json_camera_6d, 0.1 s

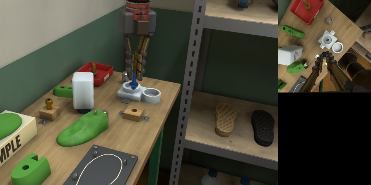R -14 -58 855, -6 88 47, 93 -12 34, 11. Camera 465, 6 -88 -47
{"arm": {"position": [-0.014, -0.058, 0.855], "rotation": [-0.356, -0.459, 0.814, 0.933, -0.121, 0.340], "gripper": 0.011}}

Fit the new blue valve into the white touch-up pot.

{"arm": {"position": [-0.019, -0.075, 0.898], "rotation": [-0.294, -0.471, 0.831, 0.954, -0.093, 0.285], "gripper": 0.000}}
